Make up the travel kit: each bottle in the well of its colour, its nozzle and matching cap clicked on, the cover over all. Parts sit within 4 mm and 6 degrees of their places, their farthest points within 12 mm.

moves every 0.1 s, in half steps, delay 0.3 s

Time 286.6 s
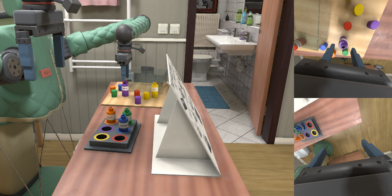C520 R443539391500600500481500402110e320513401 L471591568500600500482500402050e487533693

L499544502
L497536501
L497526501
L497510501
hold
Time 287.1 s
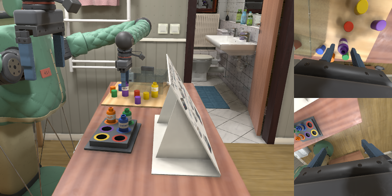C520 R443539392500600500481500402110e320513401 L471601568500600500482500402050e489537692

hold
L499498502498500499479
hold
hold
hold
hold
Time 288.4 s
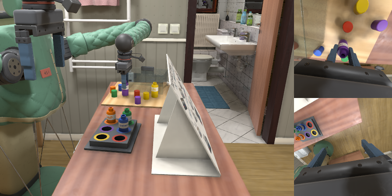C520 R443539392500600500481500402110e320513401 L471601567500600500481500402032e489538691

L490462396
L489464393e518478382
L489466391e512478380
L489468391e506480380
L489470391
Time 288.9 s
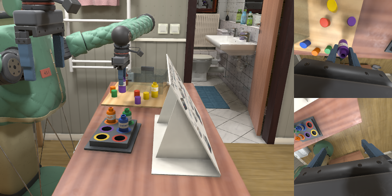C520 R443539391500600500481500402110e320513401 L469591545500600500482500402032e494530668

L489468391
L491468392
L491470392e487490384
L489470391e482490382
L488472389e478496381
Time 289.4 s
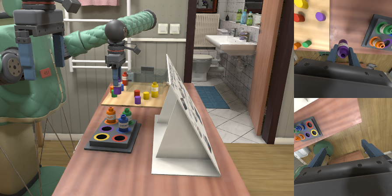C520 R443539391500600500481500402110e320513401 L467583515500600500482500402032e495524638

L490482389e475504382
L490496389e473514382
L491514398e474522393
L491536413e477532404
L493554437e485540424
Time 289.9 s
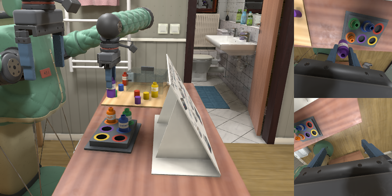C520 R443539391500600500481500402110e320513402 L465576485500600500482500402032e489521609

L496568461e495548446
L498564480e500544466
L497550495e501536477
L498528499
hold
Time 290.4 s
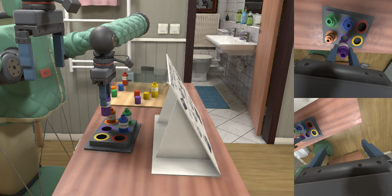C520 R443539391500600500481500402110e320512402 L463587464500600500482500402032e485527589

hold
L499496504
hold
hold
L499506504
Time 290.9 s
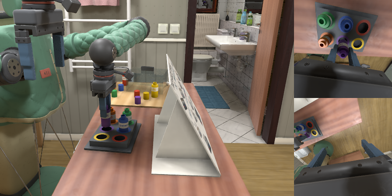C520 R443539392500600500481500402110e320513402 L463595463500600500481500402032e485531588

L501516504
L501520503
L499520502
L497520501
L499520504
L499514504
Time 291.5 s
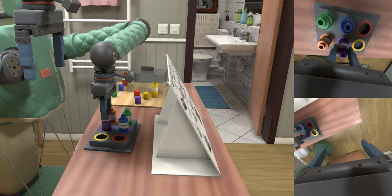C520 R443539392500600500481500402110e320513402 L463597463500600500482500402032e486533588

L499510502
hold
hold
hold
L497498503498500499513
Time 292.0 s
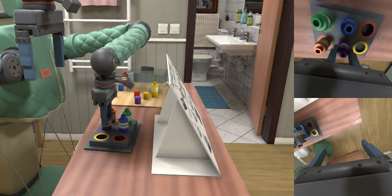C520 R443539392500600500481500402110e320513402 L463603463500600500482500402032e487536588

hold
hold
hold
L499486502
L499470502e492492485
L499456504e491484489
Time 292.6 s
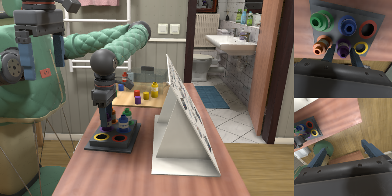C520 R443539392500600500481500402110e320513402 L463603464500600499482499402045e487536588

L498448506e492482493
L499448521
L500454544
L502460572
L501468593e521486570
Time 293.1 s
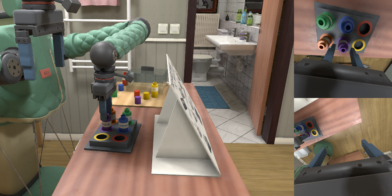C520 R443539392500600500481500402110e320513402 L463596464500600499482499402045e486531589

L501476606e522486581
L501482612502500501500e521492589
L502488610502500501505e519500588
L502490608e517502590
R497496501 L501492612e515502595
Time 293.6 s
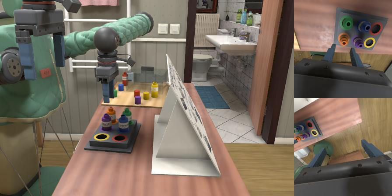C520 R443539392500600500481500402110e320513402 L464587483501600499482499402045e491525607

L500492609e510504592
L501492614e506506597
L502492610e502508595
L502492610e499508599
L501492612e494508601
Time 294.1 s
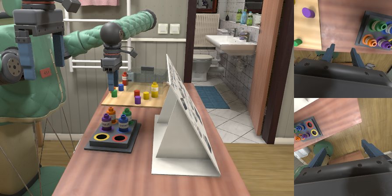C520 R443539392500600500481500402110e320513401 L465585511501600499481499402050e494524635

L501492612e489510604
L502494610e485514603
L502494610e481516603
L502492610e477516604
L502492608e471518602
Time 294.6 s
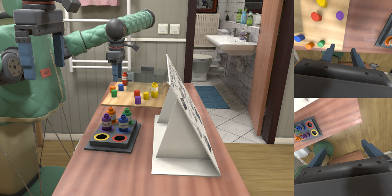C520 R443539392500600500481500402110e320513401 L465584538501600499482499402050e493524664

L502492610e465520606
L502492610e459522605
L503492613e453524607
L501496612502500501500e449530605
L502498610e444532602
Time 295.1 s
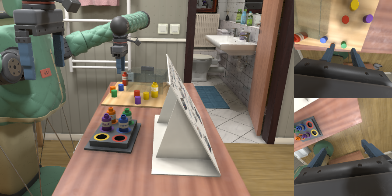C520 R443539392500600500481500402110e320513401 L466582569500600499481499402050e485528694

L502502610e437534602
L501510606e435540596
L501522595e437538584
L501532574
L500534551
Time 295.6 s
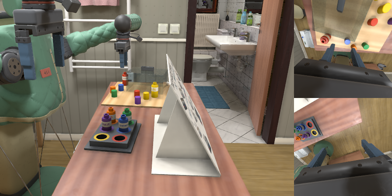C520 R443539392500600500481500402110e320513401 L467582598500600499481499402050e469535724

L500532525
L499522508
L497510501
L497500501500500500500
hold
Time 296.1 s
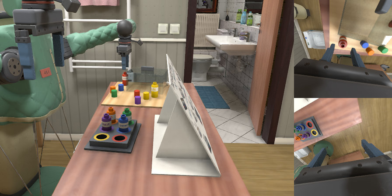C520 R443539392500600500481500402110e320513401 L468590615500600500481500402050e457544740

hold
L497514503
L496530501
L496542501
L497542501
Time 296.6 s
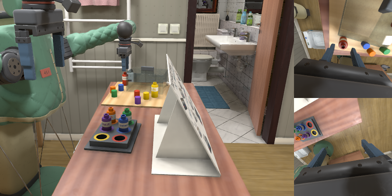C520 R443539392500600500481500402110e320513401 L468591615500600500481500402050e457545740

L499536504
L499524504
L497512501
hold
hold
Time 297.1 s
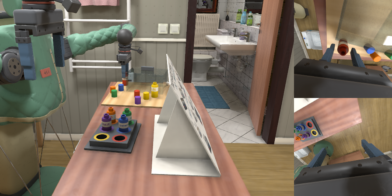C520 R443539392500600500481500402110e320513401 L468601615500600500481500402050e458550741

L499496502500500500479
hold
hold
hold
hold
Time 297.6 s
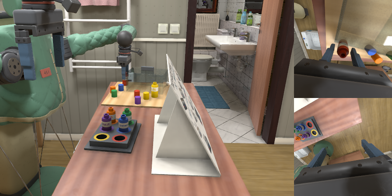C520 R443539392500600500481500402110e320513401 L468603615500600500481500402050e458550741

hold
L497496501500500500496
L496482499
L496466492e510480489
L490450472e527468469
L486444447e545456445
L481450422e565454418
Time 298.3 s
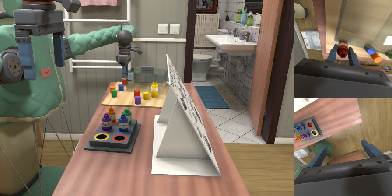C520 R443539392500600500481500402110e320513401 L467601615500600500481500402032e458550740

L479458405e575454400
L477470396e577458388
L478478394e571462386
L482484395e564468382
L483484391e559470376
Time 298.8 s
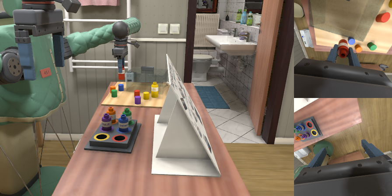C520 R443539391500600500481500402110e320513401 L463589596500600501481501402032e470538724

L487486393e551474376
L489488393e544478380
L489488391e539482376
L492486390e532484376
L497486394e526488382
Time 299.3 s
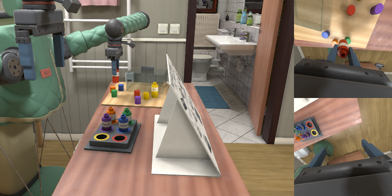C520 R443539391500600500481500402110e320513401 L459585567500600501482501402032e486528693

L499486394e520490382
L501486393e515492385
L504486392e510494385
L505486394e505498388
L508486391e501500387
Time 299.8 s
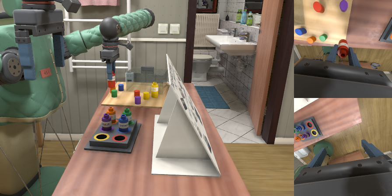C520 R443539392500600500481500402110e320513401 L458583537499600501481501402032e493523661

L510486392e496502389
L514486393e493504393
L516486394e489506391
L520486395e486508394
L522486396e482510395
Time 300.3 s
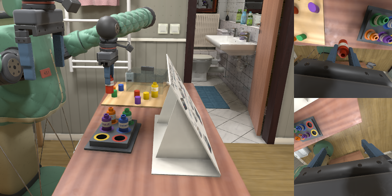C520 R443539391500600500481500402110e320513401 L460580508499600501481501402032e493520633

L523488398e479514396
L526488395e475518395
L529492394e470518393
L531502399e467524395
L532512401e465530396
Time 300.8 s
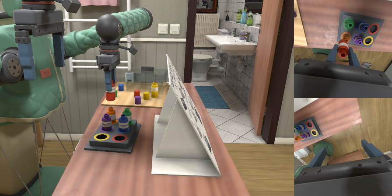C520 R443539391500600500481500402110e320513402 L466577479499600501482501402032e489521607

L531530411
L527546423
L522558446
L514564469
L508552490e494534473
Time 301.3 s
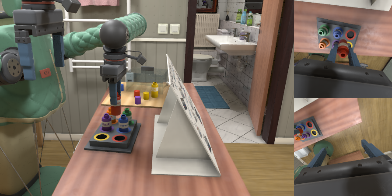C520 R443539391500600500481500402110e320513402 L474581453499600501482501402032e480526582

L503534499e496528480
L499514502e496520486
hold
hold
hold
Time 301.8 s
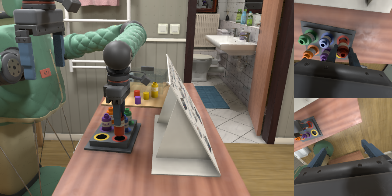C520 R443539392500600500481500402110e320512402 L476595446500600500481500402032e479534573

L499504502
L499512502
L499518502
L499518502
L497520501
L497520501
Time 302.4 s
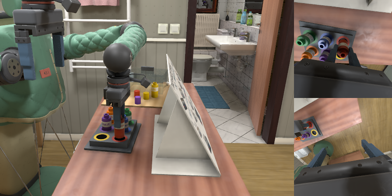C520 R443539392500600500481500402110e320513402 L477597446500600500481500402032e479536573

L497514503
L499508504
hold
hold
hold
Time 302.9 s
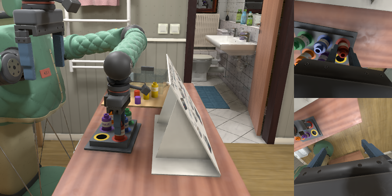C520 R443539391500600500481500402110e320513402 L476602446500600500481500402032e480539573

L497498501500500500513
hold
hold
hold
L499486504
L499470504e490492486
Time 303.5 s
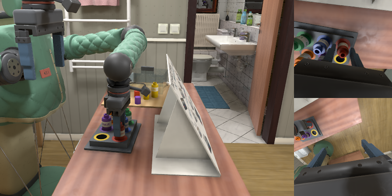C520 R443539392500600500481500402110e320513402 L476603446500600500481500402045e480540573

L498454506
L498446508
L496446524500496500500
L498454550500490500500
L500464578500482500500e524476561
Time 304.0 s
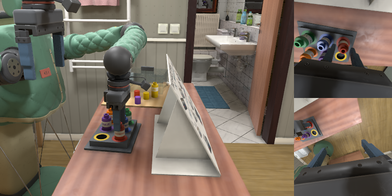C520 R443539392500600500481500402110e320512402 L477597446500600500481500402045e479536573

L501472601500478500500e531474580
L501480612500476500505e532478588
L504488615500476500500e532486595
L507494614500474500500e530494594
L511496615502474501500e525494597
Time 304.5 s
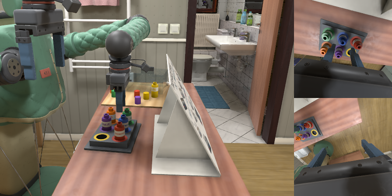C520 R443539392500600500481500402110e320512402 L477588464500600500495500400045e485528588

L515496616501474503500e522494600
L518496618499474502500e518496599
L523496615500476500500e514498599
L526498614502476501500e509500595
L528496612502474501500e506502599
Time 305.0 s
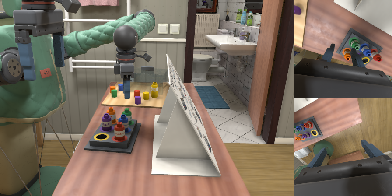C520 R443539391500600500481500402110e320513402 L480587494500600500518500402050e492523617

L532496609500474500500e502502597
L535496610500474500500e497504598
L539496612502476501500e494506597
L542498609502476501500e491510592
L545498607500474500500e488512593
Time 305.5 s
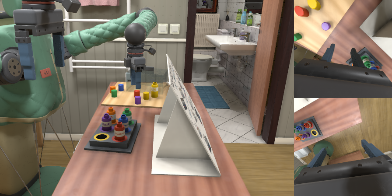C520 R443539392500600500481500402110e320513401 L488586523500600499540499408050e494521646

L547500602500476500500e487512586
L549502600500476500500e484514581
L549506594502478501500e485518573
L542512577502480501500e488520555
L531514554500486500500e493518535
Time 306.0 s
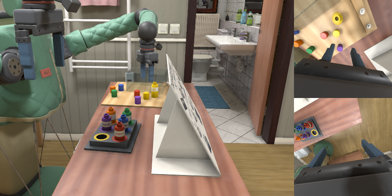C520 R443539392500600500481500402110e320513401 L498587547500600499558499418050e490522674

L515518530500492500500
L506514515
L501506504
hold
hold
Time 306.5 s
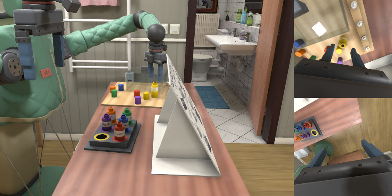C520 R443539392500600500481500402110e320514401 L508590565499600500569500428050e486526689

hold
L497512501
L498530499501500498500
L498542499
L497544501
L497536503
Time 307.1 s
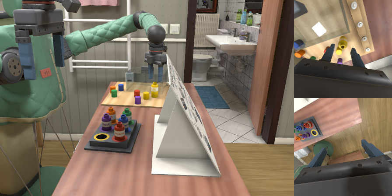C520 R443539392500600500481500402110e320513401 L508592565500600500570500428050e487527690

L497524503
L497510501e505504491
hold
hold
L499496502500500500479
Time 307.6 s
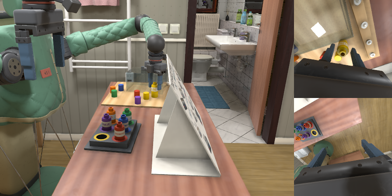C520 R443539392500600500481500402110e320513401 L508603565500600500570500428050e488532689

hold
hold
hold
L497494503
L497480501
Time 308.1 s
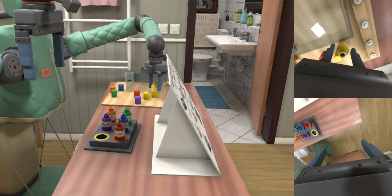C520 R443539392500600500481500402110e320513401 L508603565500600500570500428040e488531689

L498460499498500499496
L494438492498502499500
L489420482500506500500e499464472
L480412458500510500500
L472416438500512500500
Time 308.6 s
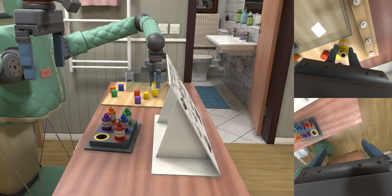C520 R443539392500600500481500402110e320513401 L508599565500600500570500428032e488530689

L467434422500516500500
L463450412500520500500e516474406
L460468405500522500500e518484399
L458478402500522500500e518490394
L456488402500522500500e516496394
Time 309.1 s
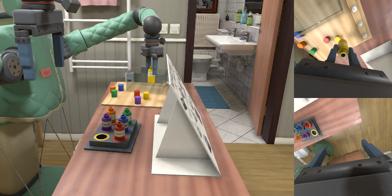C520 R443539391500600500481500402110e320513401 L503580552501600500563500422032e488520677

L455490399498522499500e513498391
L457494400498522499500e509502389
L459494400498522499500e505506388
L456494397500522500500e502508385
L455492399500522500500e497510386
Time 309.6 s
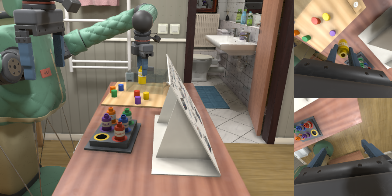C520 R443539391500600500481500402110e320513401 L492575525500600500545500411032e491516652

L458494402498522499500e492510388
L457494400498522499500e488512389
L457492400498522499500e482512387
L457492400498522499500e479514386
L457496400500522500500e473518384
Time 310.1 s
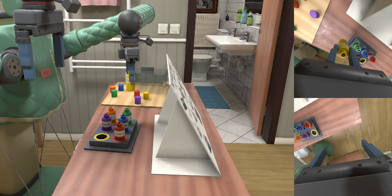C520 R443539391500600500481500402110e320513401 L481574498500600500527500404032e490516624

L456502402500522500500e470522385
L458514404498520499500e469530389
L458524404498520499500e466534392
L463542414498520499500e468544399
L469556429498516499500e474550413
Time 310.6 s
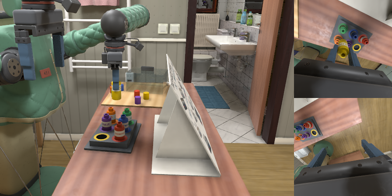C520 R443539391500600500481500402110e320513402 L470574471500600501507501400032e484518597

L480566453498510499500e484552438
L488570473498506499500e492550453
L495554490e497540470
L496536499
L497514503500500500500
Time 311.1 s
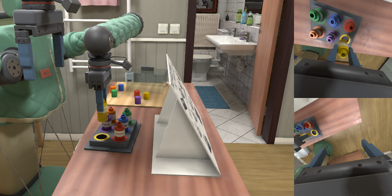C520 R443539391500600500481500402110e320512402 L462586450500600500491500400032e477526576

hold
L497496501
hold
L499498502
L499504504498500499500
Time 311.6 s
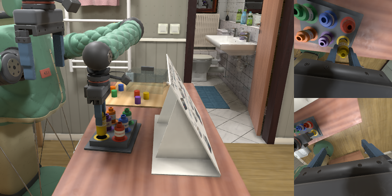C520 R443539392500600500481500402110e320512402 L461595448500600500490500400032e478531574

L497512503496500499500
L497518501
L497520501
L499520502
L499518504
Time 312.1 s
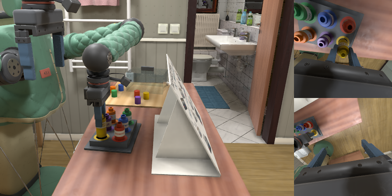C520 R443539392500600500481500402110e320512402 L461597448501600498490498400032e478532574

L499514504
L497510501
hold
hold
L499498504500500500512
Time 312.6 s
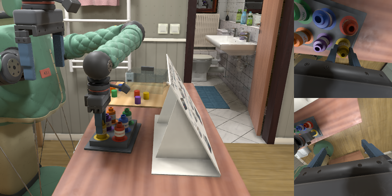C520 R443539391500600500481500402110e320513402 L461603448501600498490499400032e479535574

hold
hold
hold
L499494502
L499480502e491496489
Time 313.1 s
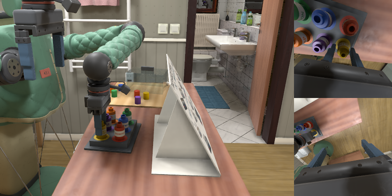C520 R443539391500600500481500402110e320513402 L461603448501600499490499400044e479536574

L498460506
L502434513
L505420525
L513414544e505464531
L521418564
L530434583
